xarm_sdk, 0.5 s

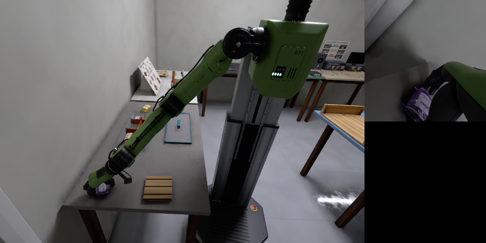R 352 -639 770, -27 -21 -94, 59 -81 1, 65, tips 15 7 125, 24 87 125, 6 87 125, -10 40 66. Base. Camera 780 -230 1433, -84 -14 -53, -20 98 5
arm.set_servo_cartesian([352.1, -639.4, 769.9, 179.4, 19.8, 35.9])
arm.set_gripper_position(573)
arm.move_thumb(15.0, 7.1, 124.6)
arm.move_index(24.0, 87.0, 125.4)
arm.move_middle(6.1, 86.6, 125.3)
arm.move_ring(-10.0, 40.2, 65.7)
base.move(0.0, 0.0, 0.0)

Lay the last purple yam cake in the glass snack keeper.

arm.set_servo_cartesian([352.0, -639.7, 769.9, 179.2, 20.0, 35.7])
arm.set_gripper_position(309)
arm.move_thumb(15.0, 14.6, 124.8)
arm.move_index(23.1, 78.7, 125.6)
arm.move_middle(6.1, 78.2, 124.7)
arm.move_ring(-9.9, 40.2, 65.8)
base.move(0.2, 0.0, 0.0)
